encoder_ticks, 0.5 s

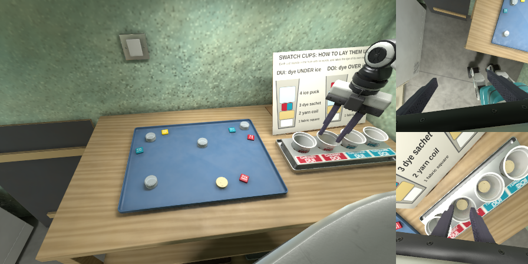R joints 73 99 -76 88 93 -87 60, 313 -627 83, 0 0 -100, -94 -33 0, 41. L joints -8 140 42 92 -36 106 -146, 342 278 426, 0 0 -100, 0 -100 0, 128. Torso joints 377. Base. Head -28 43. Camera 143 -39 491, 65 -34 -68, -47 -88 0
2877,3175,1185,3049,3103,1053,2727,41,1952,3644,2528,3098,1635,3259,393,128,377,0,0,2048,1729,2538

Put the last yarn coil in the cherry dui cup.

2894,3178,1232,3081,3100,991,2748,41,1952,3644,2528,3098,1635,3259,392,128,377,0,0,2048,1730,2537
